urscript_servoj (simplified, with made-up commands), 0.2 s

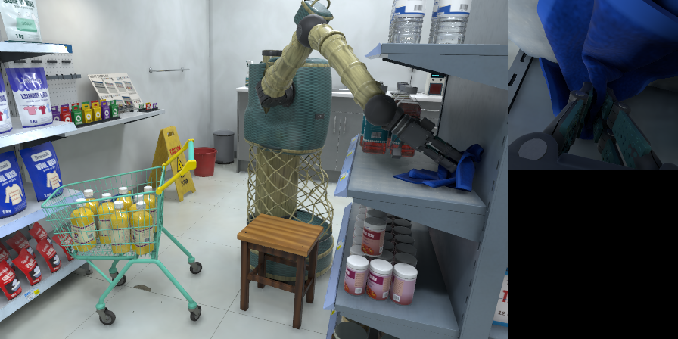R joints 125 14 -5 67 -103 38 75, 1086 -335 951, 73 47 -50, -54 84 0, 13. Torso joints 490. Base. Camera 1576 -1280 1195, -80 52 -29, 54 84 2
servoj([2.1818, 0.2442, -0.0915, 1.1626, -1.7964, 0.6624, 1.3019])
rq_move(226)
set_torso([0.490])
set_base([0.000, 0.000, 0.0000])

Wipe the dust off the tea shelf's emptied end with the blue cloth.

servoj([2.1412, 0.2428, -0.0698, 1.1436, -1.7609, 0.6380, 1.2647])
rq_move(239)
set_base([0.000, 0.000, 0.0003])
